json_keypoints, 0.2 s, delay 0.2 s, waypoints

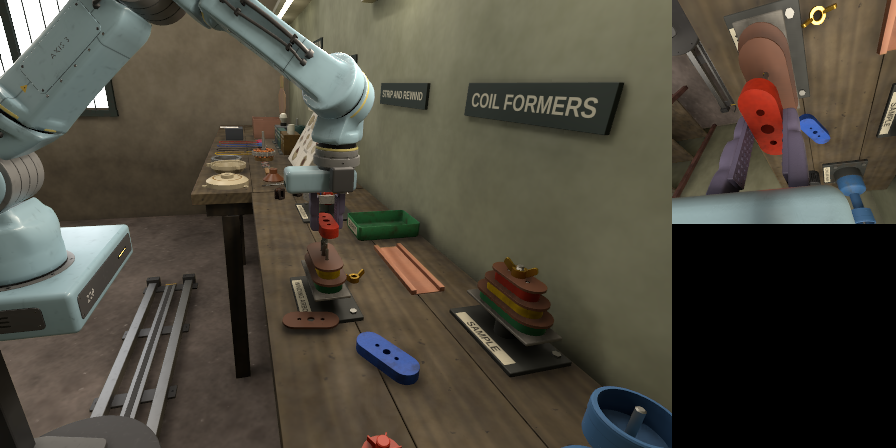R 603 -166 965, 0 1 -100, 100 2 0, 27. Camera 476 -687 1165, 22 91 -36, 97 -23 3
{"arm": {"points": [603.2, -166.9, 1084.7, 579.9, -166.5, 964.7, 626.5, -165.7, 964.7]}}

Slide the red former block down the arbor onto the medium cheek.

{"arm": {"points": [601.7, -166.4, 1082.9, 591.7, -166.0, 962.9, 611.7, -165.5, 962.9]}}
